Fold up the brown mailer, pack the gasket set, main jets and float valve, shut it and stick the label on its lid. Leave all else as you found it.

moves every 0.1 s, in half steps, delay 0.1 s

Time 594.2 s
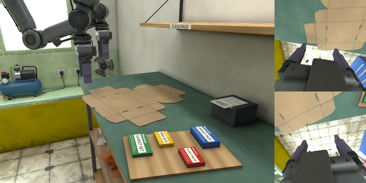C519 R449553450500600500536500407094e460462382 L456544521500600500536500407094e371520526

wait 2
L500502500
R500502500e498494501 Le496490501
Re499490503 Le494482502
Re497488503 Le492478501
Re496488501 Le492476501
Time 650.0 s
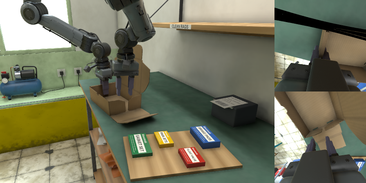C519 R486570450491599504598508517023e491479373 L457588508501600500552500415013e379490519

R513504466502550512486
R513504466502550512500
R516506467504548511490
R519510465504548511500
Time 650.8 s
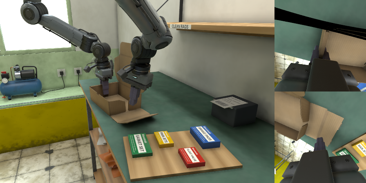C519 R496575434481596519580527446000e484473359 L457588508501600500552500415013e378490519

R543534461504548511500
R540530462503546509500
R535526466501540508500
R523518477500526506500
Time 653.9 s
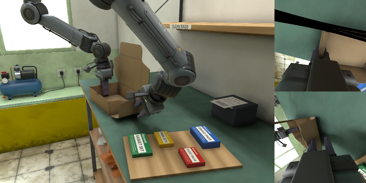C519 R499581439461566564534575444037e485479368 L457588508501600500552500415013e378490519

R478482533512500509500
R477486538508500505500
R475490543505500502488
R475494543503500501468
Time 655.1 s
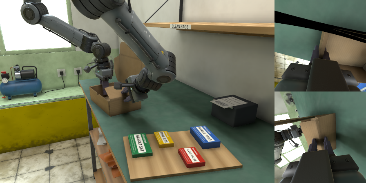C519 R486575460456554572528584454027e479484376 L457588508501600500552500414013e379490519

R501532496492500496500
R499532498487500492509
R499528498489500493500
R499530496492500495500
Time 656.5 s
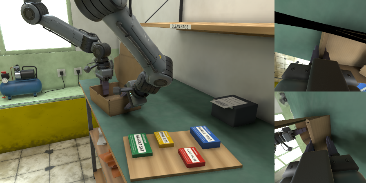C519 R485581461458561567532579448037e478485378 L457588508500600500552500415013e379490519

R496528501465502481500
R497528499465502481500
R497524499467500480500
R497520499467500480500
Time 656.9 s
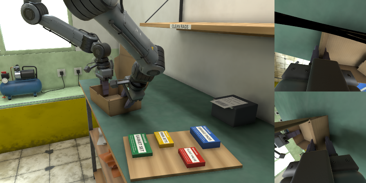C519 R485583462469580551542560432033e473485374 L457588508500600500552500414013e379490519

R497514499468500482500
R497510499471500483500
R499508503471500483500
R499508503470500481500
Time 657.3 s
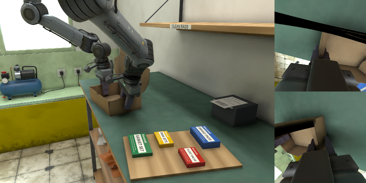C519 R485585462481593531548537420031e471486377 L457588508501600500552500414013e379490519

R499508503470500481503
R499510498471500483490
R505510490473500484490
R510508481476500485490
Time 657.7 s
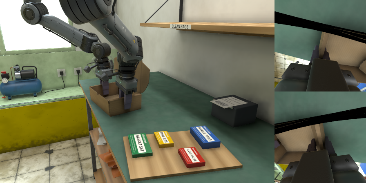C519 R485586462493599512551514415031e471487381 L457588508501600500552500414013e379490519

R511506483484500491500
R505502492492500496471
hold
R502502495500500500492
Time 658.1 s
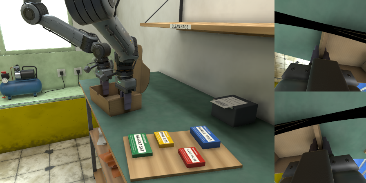C519 R486587460500600500552500414016e473488384 L457588508501600500552500415013e379490519

R499502498500500500494
R499502498499500498494
R502506495492500495494
R504508492484500491500
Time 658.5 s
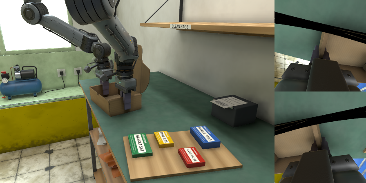C519 R486588459501600499552499414013e473488384 L457588508501600500552500414013e379490519

R507510489478500487500
R506510487473500484500
R508508487471500483493
R507508485471500485492
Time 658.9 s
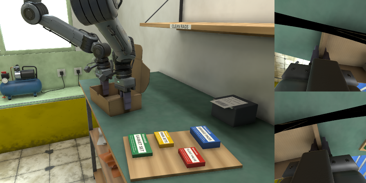C519 R487588459508599488551486415017e475488389 L457588508500600500552500415013e379490519

R507508485476500487491
R505508485484500491490
R504508488487500492490
R504508488487500492490
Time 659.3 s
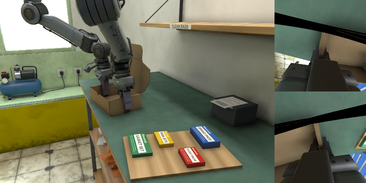C519 R487588458511598482551479417020e476489390 L457588508501600500552500415013e379490519

hold
R504508488490500495500
R500506494501500504500 L498502501
R497504499517500511510e494498477 L501498502501500502516
R494502502522500513510 L501496502
R495496510522500513500 L502498499500500500519
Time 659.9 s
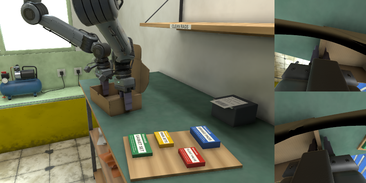C519 R487588458506599490552488415030e475488387 L457588508500600500552500415013e379490519

R496498508513502508500
L500500500
R500500500500500500500
R500492500500500500503 L501492502
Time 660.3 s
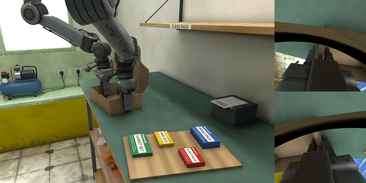C519 R486588459500600500552500414028e473488383 L457588508500600500552500415032e379490519

R500456500 L500458500
R501420497500498500512 L498422501500502500500
R506410487500492500500 L497408503499508496500
R510420475500484500518 L496412508497516492500
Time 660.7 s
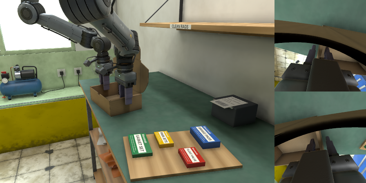C519 R486576459500600501553501415040e467487379 L457576508501600500551499414032e372489516

R519448457501476497500 L495430517496530489500
R524476443501468497518 L495450523492542484503
R525490434502464499500e525476446 L494458524491546482500
R521494435504464499506e536468440 L492460524491546482504
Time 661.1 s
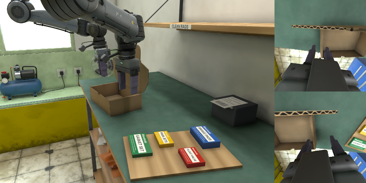C519 R491566449501600502569501427072e467483369 L456562512511599494528491404032e365487509

R518498432504464499500 L494460524493546479500e501500472
R515502429502462499500 L491460522493546479506e511502490
R512506428502464499500 L489460523491546482500e517504517
R509510425504464499500 L491460522491546482500e508498563
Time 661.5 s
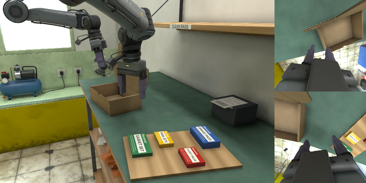C519 R495566434501600505586502450078e475473355 L454553517522596483491484402038e366488507

R506510423504464499500 L492460524491548482500e490488603
R507510425504464499500 L492462524491548482500e484476621
R507510425504464499500 L503468526491546482500e494472615
R508510423504464499500 L517478530489546483503e515474601
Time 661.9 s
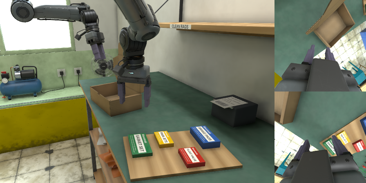C519 R496568417500600507597502475078e483460343 L452544522527591469455483412038e363484530

R510510422504466499500 L536490534489546481500e538476595
R509510425503466497500 L550500539491546480500e557474592
R507510430501466497500 L552504539491544482500e565472585
R506510439502470499500 L546502534494538483500e562470571
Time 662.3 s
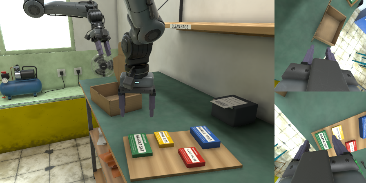C519 R498570400499600510600501502078e488448336 L461542530525585453425486435041e374478550

R504506458502480499500 L530502523496524489500e542478546
R500504477500490500500 L513502512498512494500e521486524
R499502492 L504502505
R502500499
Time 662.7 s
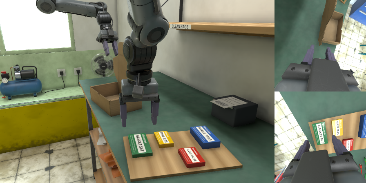C519 R499571392498599510599500515078e490445335 L466543534523582447415491448041e380474557

L500500500500500500500
L499500498
hold
hold
L502500499
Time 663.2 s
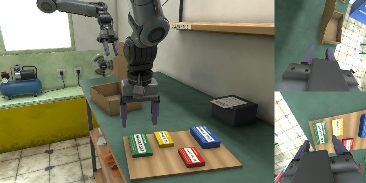C519 R500571392498599510599500515078e490445335 L466543534523582447415491448041e380474557

L501500497
hold
hold
hold
R500532500500500500497
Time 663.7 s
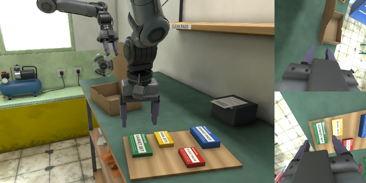C519 R500571392498599510599500515078e490445335 L466543534523582447415491448041e380475557

R500562500
R497566503
R500554500500498500497
R502544499500500500497 L502500499
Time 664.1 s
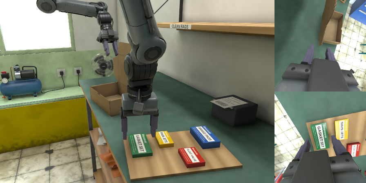C519 R499583393498599510599501515073e486453339 L466543534523582447415491448041e380475557

R500536500
R500524500499500498500
R499512498
hold
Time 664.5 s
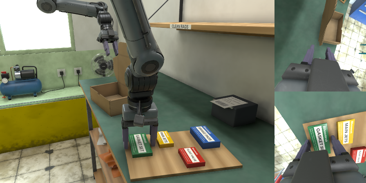C519 R499590393498599510599500515072e483459343 L466543534523582447415491448041e381475557

R502502499
R502500499500500500497
hold
hold
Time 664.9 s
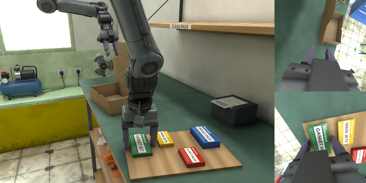C519 R500590392498599510599500515072e483459343 L467543534523582447415491448041e381475557

hold
R500500500500500500497
hold
R500500500500500500497
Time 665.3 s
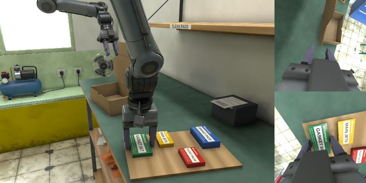C519 R500590392498599510599500515066e483459343 L467543534523582447415491448041e381475557

hold
R500500500500500500497
hold
R500500500500500500497
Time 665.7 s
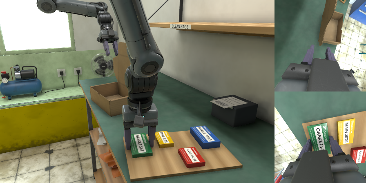C519 R500590392498599510599500515060e483459343 L467543534523582447415491448041e381475557

hold
R500500500500500500497
hold
R501492502500500500497
R499454503
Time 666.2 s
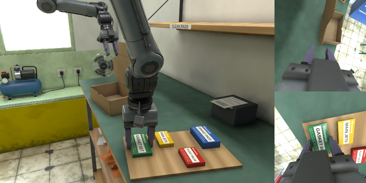C519 R499589393498599510599500515056e483459342 L466543534523582447415491448041e381475557

R499418509500498500497
R497420539500490500500
R493444575501484502500
R490468601501480502500
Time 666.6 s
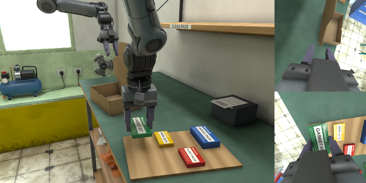C519 R499574401497599510598500522056e488452339 L467543534523581447415491448041e381475557

R489482606500478500500
R490488608500478500500
R490490608500478500500
R488490608500478500500
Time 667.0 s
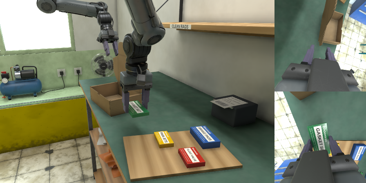C519 R496571424496599510593500538056e488465350 L467543534523582447415491448041e381475557

R483490606500480500500
R473494603500484500500
R464496600500490500500
R455498599500494500500
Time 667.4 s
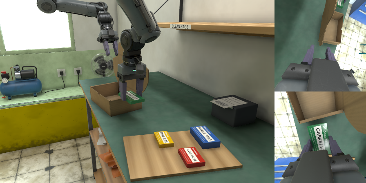C519 R490569447495599509587500549056e487477366 L467543534523582447415491448041e381475557

R449500595500496500500
R445502594
R445502594500498500500
R447500594
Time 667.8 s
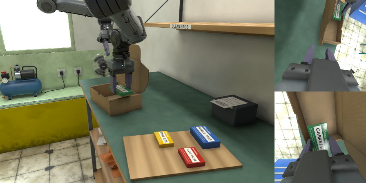C519 R480570465495599509586500551056e483484379 L466543534523582447415491448041e381475557

R448500591500498500500
R450500586
R458500577502498499500
R471500551
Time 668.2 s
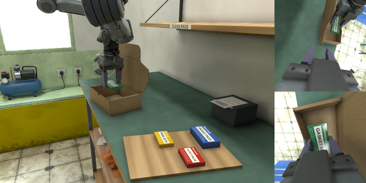C519 R467570487495599509585500552056e478489400 L466543534523582447415491448041e381475557

R485500524
R494500506
R499500503501500502500
hold
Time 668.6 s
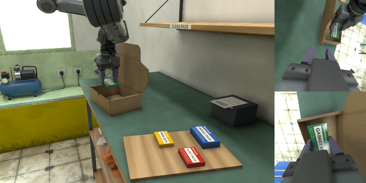C519 R465570490494599509585500552056e477490403 L466543534523582447415491448041e381475557

R500500500
R499506498
R499536498
R503570497
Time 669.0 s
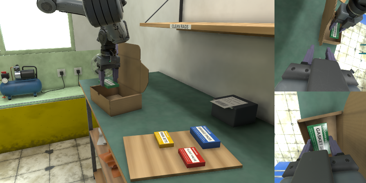C519 R465573490494599509585500552056e478489404 L466543534523582447415491448041e381475557

R503582497
R499576498500498500500
R500556500
R501534502
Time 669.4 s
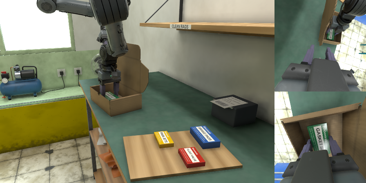C519 R465589490494599509585501553056e480489410 L466543534523582447415491448041e381475557

R502516499
hold
hold
R500498500500500500514
hold
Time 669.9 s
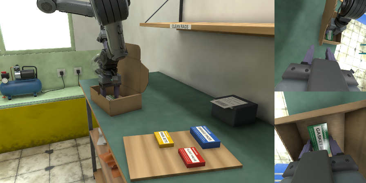C519 R465591490494599509585500553056e480489411 L467543534523582447415491448041e381475557

hold
hold
hold
hold
R500494500
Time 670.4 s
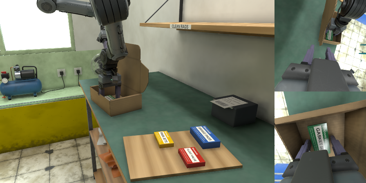C519 R465591490494599509585500553070e480489411 L467543534523582447415491448041e381475557

R498458501
R499418498
R507404489
R516412475500502500500
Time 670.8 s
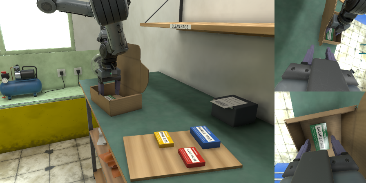C519 R465579489494599509585500553070e479489404 L467543534523582447415491448041e381475557

R532444446
R546478420500502500500
R552494409498504501500
R552496409498504501500
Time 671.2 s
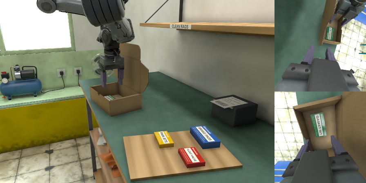C519 R473569477494599510586500552070e479487388 L467543534523581447415491448041e381475557

R551494412
R552494409500504500500
R553496411
R551496412500504500500
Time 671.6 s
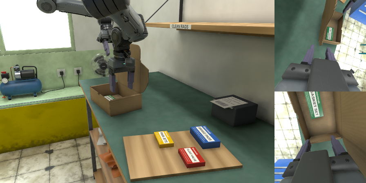C519 R485567457494599509587500549070e484481372 L467543534523582447415491448041e381475557

R551498412500506500500
R550502410500510500500
R550504410500514500500
R551506412500518500497
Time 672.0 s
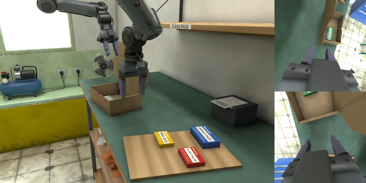C519 R495567440495599510589500545070e487473360 L467543534523582447415491448041e381475557

R551508412500520500500
R550510410499520498500
R551510412499520498500
R549510412500520500500
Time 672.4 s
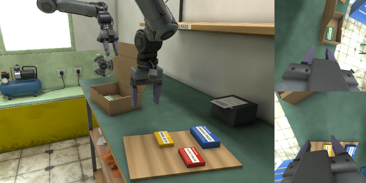C519 R508569418497599510595500530068e490460346 L467543534523581447415491448041e381475557

R547510417500518500497
R540508428500516500500
R527506452500512500500
R515502476
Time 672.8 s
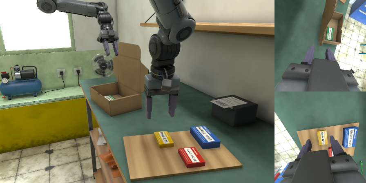C519 R518571401498599511599500517064e491454342 L467543534523581447415491448041e381475557

R505502492
R501500497
hold
hold
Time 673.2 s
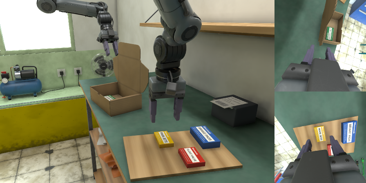C519 R519571399498599511599500516064e491453341 L467543534523582447415491448041e381475557

R499532498500500500497
R499562498
R496566501
R501554502
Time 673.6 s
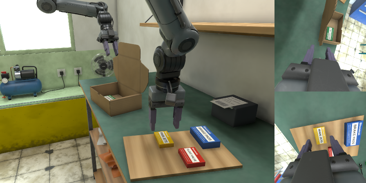C519 R519580399498599511599500516064e490458344 L466543534523582447415491448041e381475557

R502546499
R500536500
R498524501
R500512500
